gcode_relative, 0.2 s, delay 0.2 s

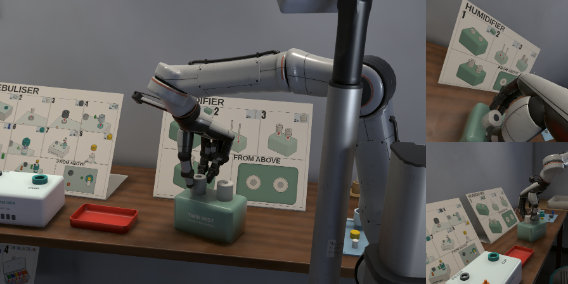R 426 377 137, 1 0 -100, 79 -62 1, 34, tips 21 37 176, 34 92 179, 9 93 178, -14 61 80, -31 59 72. Camera -992 379 688, 95 -2 -31, -1 -100 5

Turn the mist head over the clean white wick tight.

G91 G1 X0.0 Y0.1 Z2.9 A0.0 B0.0 C0.9 S48.8
M100 (thumb) 0.0 -2.3 0.0
M100 (index) 0.2 4.0 -0.5
M100 (middle) 0.0 5.1 -0.1
M100 (ring) 0.1 -0.8 4.4
M100 (little) 0.2 -1.6 3.7
